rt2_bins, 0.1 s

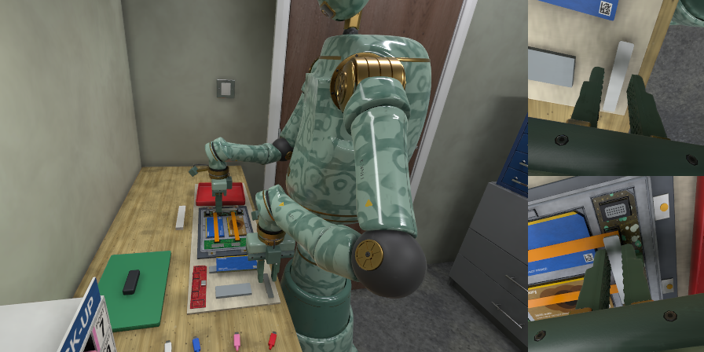R 372 -60 49, 0 0 -100, 23 -97 0, 13. L 192 242 37, 0 0 -100, -97 -23 0, 24. Base. Camera 215 784 549, 1 -92 -40, -100 -3 6

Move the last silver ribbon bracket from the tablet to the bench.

0 135 121 130 128 128 142 237 137 113 132 128 128 128 199 128 128 128
